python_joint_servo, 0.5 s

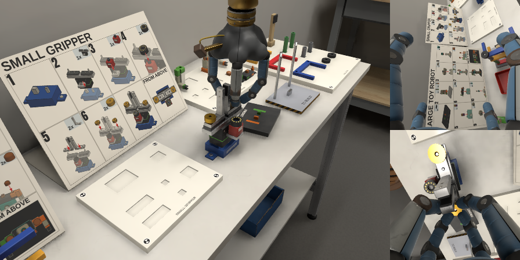R joints 44 77 -87 98 77 -95 111, 705 -207 974, 0 0 -100, 54 -84 0, 17, tips 0 -18 178, 19 -1 178, 2 19 178, -18 1 178. L joints 80 55 -49 98 102 -89 33, 659 499 1186, 51 -70 -50, -86 -48 -19, 195, tips 0 110 179, 110 0 179, 0 -110 179, -110 0 179. Torso joints 355. Camera 296 391 1387, 55 -60 -58, -75 -67 -1
right.servo_j([0.772, 1.343, -1.517, 1.718, 1.351, -1.652, 1.932])
right.gripper.move(0.017)
right.move_thumb(0.000, -0.018, 0.178)
right.move_index(0.019, -0.001, 0.178)
right.move_middle(0.002, 0.019, 0.178)
right.move_ring(-0.018, 0.001, 0.178)
left.servo_j([1.399, 0.963, -0.864, 1.715, 1.783, -1.560, 0.569])
left.gripper.move(0.195)
left.move_thumb(0.000, 0.110, 0.179)
left.move_index(0.110, 0.000, 0.179)
left.move_middle(0.000, -0.110, 0.179)
left.move_ring(-0.110, 0.000, 0.179)
torso.move(0.355)

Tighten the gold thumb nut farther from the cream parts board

right.servo_j([0.771, 1.345, -1.513, 1.720, 1.353, -1.656, 1.941])
right.gripper.move(0.022)
right.move_thumb(0.000, -0.021, 0.178)
right.move_index(0.020, -0.001, 0.179)
right.move_middle(0.002, 0.020, 0.178)
right.move_ring(-0.021, 0.001, 0.179)
